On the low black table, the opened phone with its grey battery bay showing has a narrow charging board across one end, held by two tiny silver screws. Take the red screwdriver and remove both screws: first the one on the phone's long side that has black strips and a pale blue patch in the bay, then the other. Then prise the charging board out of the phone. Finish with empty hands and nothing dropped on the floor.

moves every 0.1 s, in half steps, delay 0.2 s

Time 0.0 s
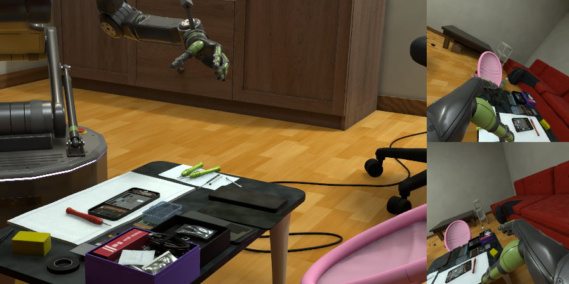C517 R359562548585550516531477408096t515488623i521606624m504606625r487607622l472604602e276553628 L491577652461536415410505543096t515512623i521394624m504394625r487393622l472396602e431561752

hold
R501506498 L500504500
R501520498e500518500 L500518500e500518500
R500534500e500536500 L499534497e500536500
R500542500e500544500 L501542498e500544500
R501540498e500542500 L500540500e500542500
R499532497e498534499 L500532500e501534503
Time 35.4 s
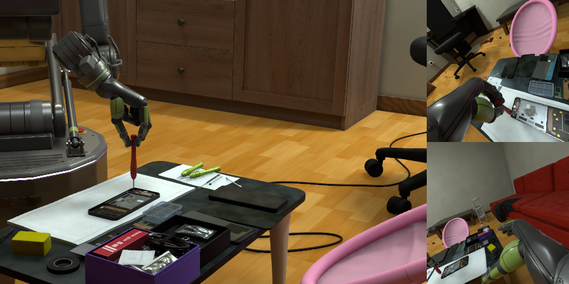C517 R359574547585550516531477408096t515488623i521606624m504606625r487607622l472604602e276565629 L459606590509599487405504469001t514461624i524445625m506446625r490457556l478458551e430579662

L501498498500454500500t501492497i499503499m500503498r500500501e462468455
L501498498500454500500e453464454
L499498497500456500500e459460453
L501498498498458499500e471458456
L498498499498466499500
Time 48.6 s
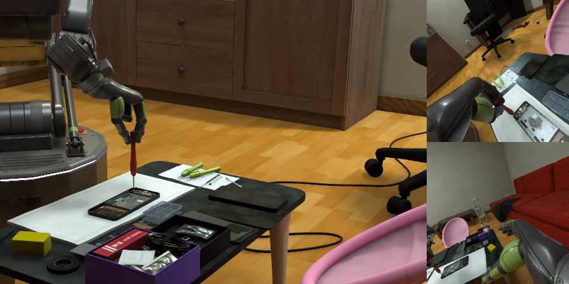C517 R359574547585550516531477408096t515488623i521606624m504606625r487607622l472604602e276564629 L459604589514599497422509438000t514460624i525445625m506446625r489457556l478458551e418569648

L502498504502590501500e563542584
L505498503499590502500
L505498503499590502500
L503498502499590502500
L506498502499590502500e585492575
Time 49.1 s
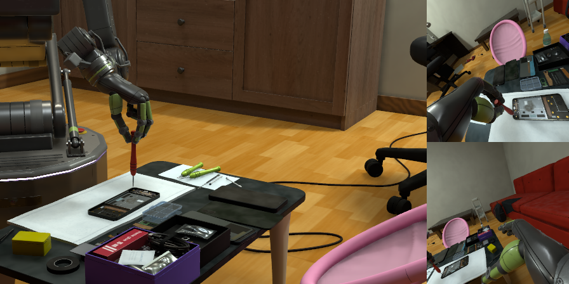C517 R359574547585550516531477408096t515488623i521606624m504606625r487607622l472604602e276565629 L459604590507599488402509518000t514460624i525445625m506446625r489457556l478458551e435582671

L509498501499590502500
L509498501499590502500
L508498498499590502500
L509496496499590502500
L509496496498590503500
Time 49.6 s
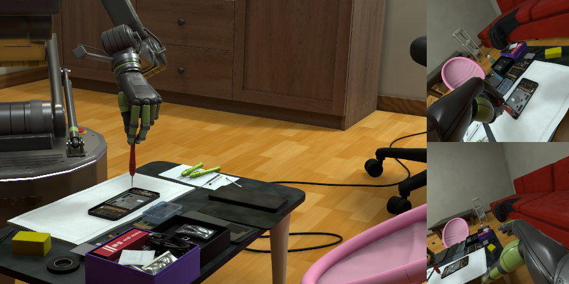C517 R359574547585550516531477408096t515488623i521606624m504606625r487607622l472604602e276564629 L459604590495599488450509586000t514460624i525445625m506446625r489457556l478458551e457579690

L508496495498588503500
L509496494499588502500
L508496491501588503500
L505496492500588504500
L502496494498588503500
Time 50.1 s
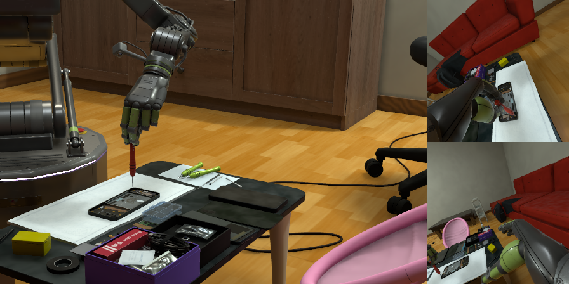C517 R359574547585550516531477408096t515488623i521606624m504606625r487607622l472604602e276564629 L460605589488599496533507594000t514460624i525445625m506446625r489457556l478458551e477564689

L499498494499592502500
L497498493499588502500
L499500494499570502500
L499500497498548499500
L500500500499526497500
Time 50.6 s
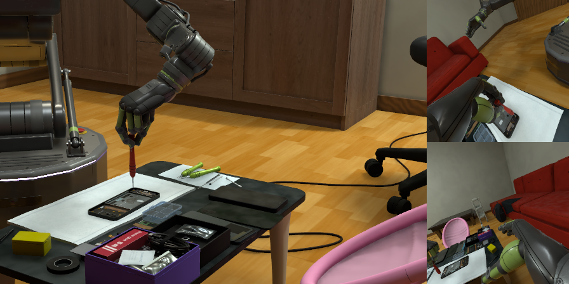C517 R359574547585550516531477408096t515488623i521606624m504606625r487607622l472604602e276564629 L460605588486599507591510540000t514460624i525445625m506446625r489457556l478458551e473556665

L500498500
hold
hold
L501498498
hold
hold
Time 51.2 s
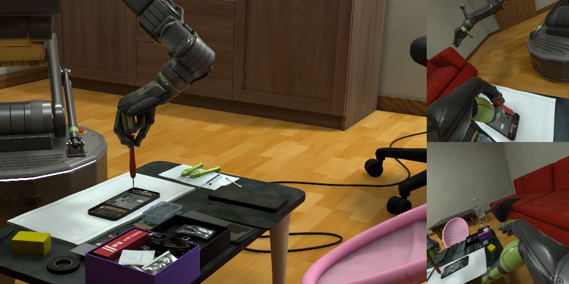C517 R359574547585550516531477408096t515488623i521606624m504606625r487607622l472604602e276564629 L460606588489599509597509524000t514460624i525445625m506446625r489457556l478458551e469551656

hold
L500500500
L500502500
L500502500
L502500501500498500500
L501500503500488500500
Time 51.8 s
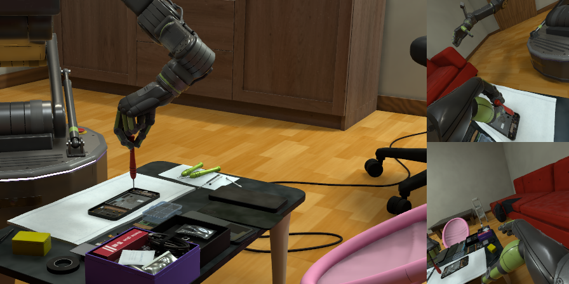C517 R359574547585550516531477408096t515488623i521606624m504606625r487607622l472604602e276564629 L460606587489599509597509525000t514460624i525445625m506446625r489457556l478458551e469551655

L500500504498474499500
L500500504498460499500
L501500506500452500500
L501502506500448500500
L501502506500446500500
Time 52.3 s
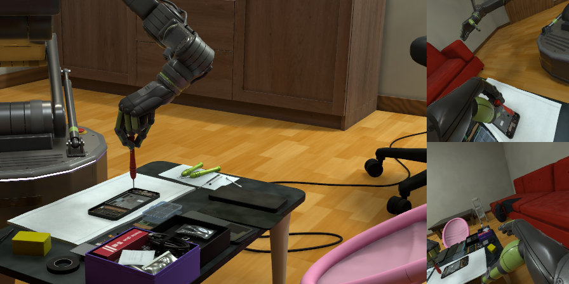C517 R359574547585550516531477408096t515488623i521606624m504606625r487607622l472604602e276564629 L460606588488599506590509542000t514460624i525445625m506446625r489457556l478458551e472555663

L501502506500446500500
L500502504500446500500
L500502504500446500500
L501502506500446500500
L500502504500446500500
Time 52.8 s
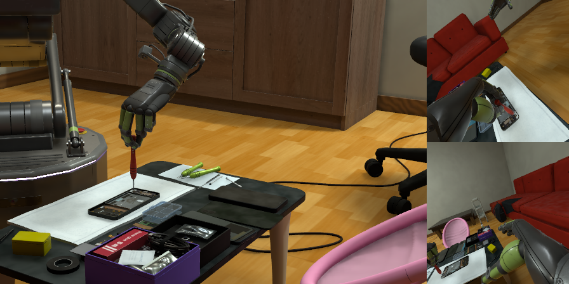C517 R359574547585550516531477408096t515488623i521606624m504606625r487607622l472604602e276564629 L460606588487599500559508580000t514460624i525445625m506446625r489457556l478458551e477561680

L500502504500446500500
L498502503500446500500
L498502503500446500500
L497502505498446499500
L497502505500446500500
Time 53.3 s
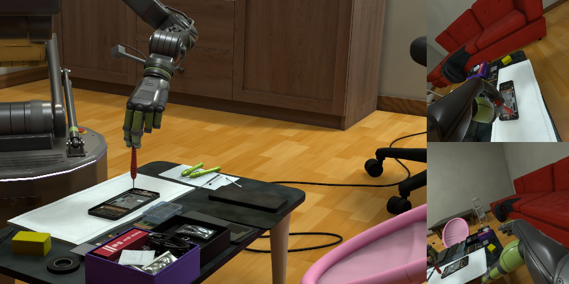C517 R359573547585550516531477408096t515488623i521606624m504606625r487607622l472604602e276564629 L461606589488599493513508599000t514460624i525445625m506446625r489457556l478458551e477564691

L496502502500446500500
L497502501501446498500
L496502502501446498500
L496502502500444500500
L496500502500444500500
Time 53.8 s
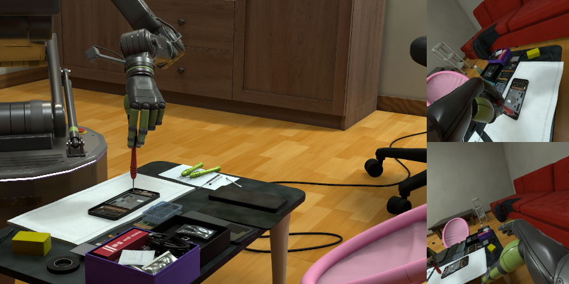C517 R359573547585550516531477408096t515488623i521606624m504606625r487607622l472604602e276564629 L460606589493599488463509593000t514460624i525445625m506446625r489457556l478458551e467573693

L496500502501446498500
L497502501501446498500t501490496i498505498
L496502500503446499500
L496500500503446499500
L496500500500446500500
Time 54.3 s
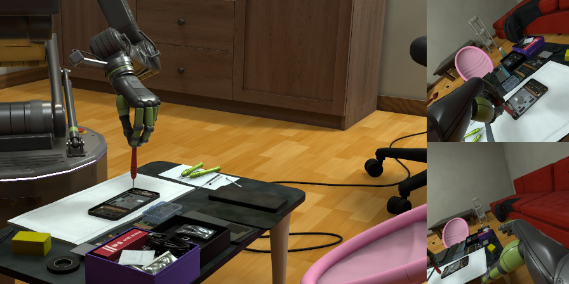C517 R359574547585550516531477408096t515488623i521606624m504606625r487607622l472604602e276564629 L460606590500599485422509562000t514460624i524444625m506446625r489457556l478458551e452581686

L496502500500446500500
L496502500501446498500
L497500498501446498500
L498500499500448500500
L498502499500448500500e470482450
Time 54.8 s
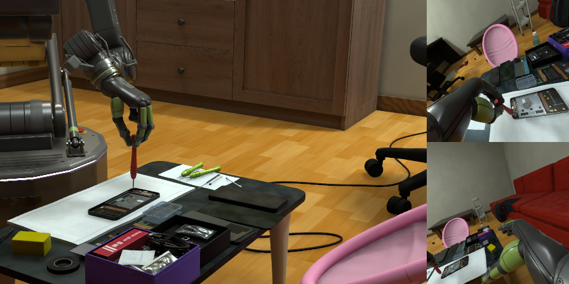C517 R359574547585550516531477408096t515488623i521606624m504606625r487607622l472604602e276564629 L459606590507599488402509516000t514460623i524444625m506446625r489457556l478458551e438583674

L498502499502446501500
L498500499502448501500
L498500499500448500500
L501500498500446500500e465468447
L501500498500448500500e455464448
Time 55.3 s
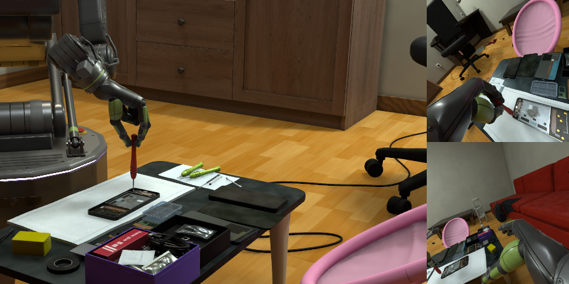C517 R359574547585550516531477408096t515488623i521606624m504606625r487607622l472604602e276564629 L459606590512599493406509466000t514460623i524444625m506446625r489457556l478458551e428577659

L498502499500460500500e460466458
L498502499500474500500
L500502500500486500500
hold
hold
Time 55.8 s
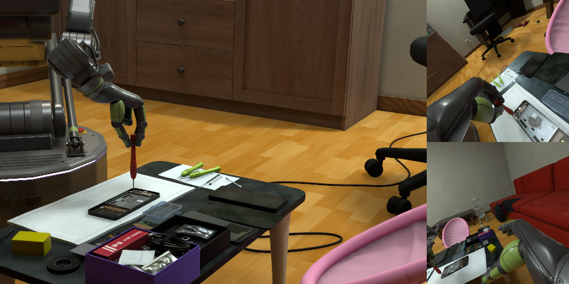C517 R359574547585550516531477408096t515488623i521606624m504606625r487607622l472604602e276564629 L459607589514599498428509432000t514460623i524444625m506446625r489457556l478458551e420569647

hold
L502496501e488500500
L502490501500504500500e487502501
L502488501500524500500e506520520
L502488501501546498500t501491498i498507498e529538544
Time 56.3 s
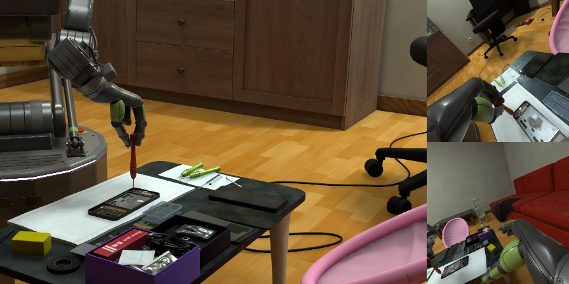C517 R359574547585550516531477408096t515488623i521606624m504606625r487607622l472604602e276565629 L458606589514599499429509430000t514460623i524444625m506446625r489457556l478458551e418568647

L502490504501570498500e559550568
L502494504502588501500e570554584
L501498506501594503500
L502498504499596502500
L505498503500596500500e576520590
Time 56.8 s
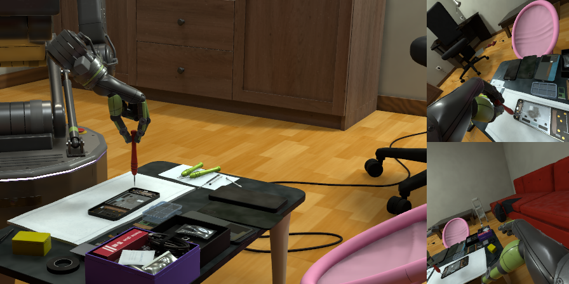C517 R359574547585550516531477408096t515488623i521606624m504606625r487607622l472604602e276565629 L459604590511599492402510482000t514460624i524444626m506446625r489457556l478458551e429578660

L505498503500596500500e574508585
L505498503499596502500
L508498503499596502500
L509498501499594502500
L510498499498596503500
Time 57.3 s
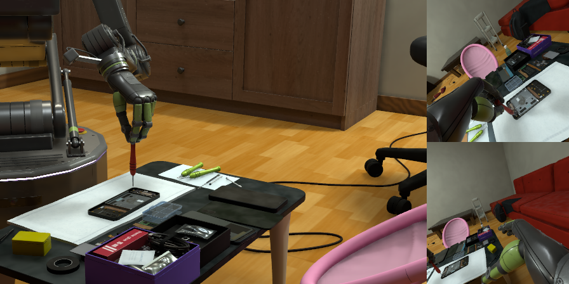C517 R359574547585550516531477408096t515488623i521606624m504606625r487607622l472604602e276564629 L459604590501599487427510567000t514460624i524444626m506446625r489457556l478458551e448583684

L509498496498596503500
L508496495499594502500
L509494494499590502500
L509494494500588504500e537454460
L506496494500588504500e511470438
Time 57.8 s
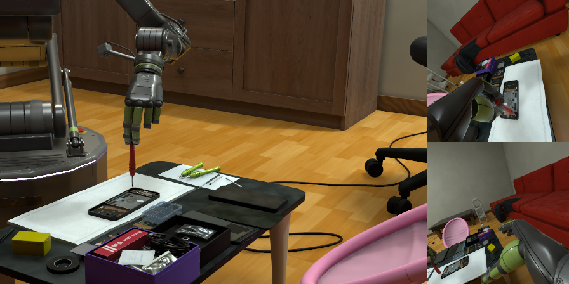C517 R359574547585550516531477408096t515488623i521606624m504606625r487607622l472604602e276565629 L460604590491599492508509599000t514460624i524444626m506446625r489457556l478458551e472569692

L503496492498594503500e494476416
L501498491499596502500
L499500494499596502500t500490496m500503498
L498500496499578502500
L498500496500556500500
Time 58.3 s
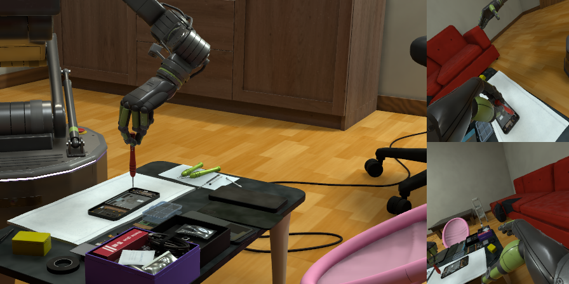C517 R359574547585550516531477408096t515488623i521606624m504606625r487607622l472604602e276565629 L460605589486599503581509558000t514460624i524444626m506446625r489457556l478458551e475560674

L499500497499532497500
hold
L502498501500502500500
hold
hold
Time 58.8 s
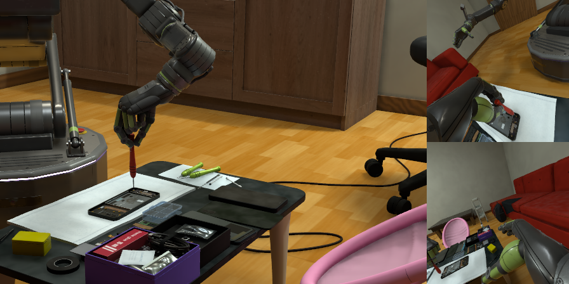C517 R359574547585550516531477408096t515488623i521606624m504606625r487607622l472604602e276565629 L460605588488599507596510525000t514459624i524444626m506446625r489457556l478458551e470553657

L498500499
hold
hold
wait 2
L502500501
hold
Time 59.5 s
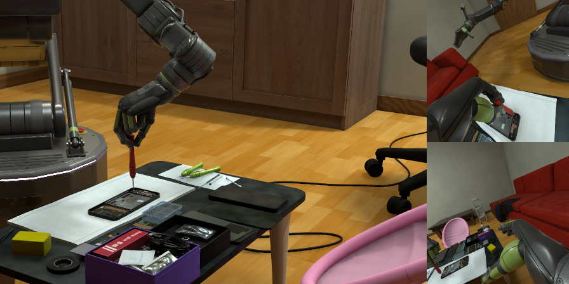C517 R359574547585550516531477408096t515488623i521606624m504606625r487607622l472604602e276565629 L460605588488599507596510525000t514459624i524444626m506446625r489457556l478458551e469552656

L500498500
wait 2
L500500500
hold
L499500502
L499500502500498500500
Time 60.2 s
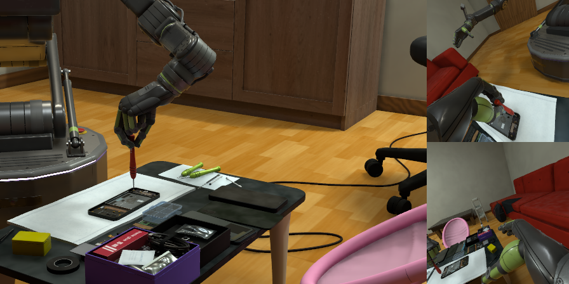C517 R359574547585550516531477408096t515488623i521606624m504606625r487607622l472604602e276565629 L460606588488599507596510525000t514459624i524444626m506446625r489457556l478458551e469552656

L501500503500486500500
L502502504498474499500
L501500506498462499500
L501500506500452500500
L501502503500446500500
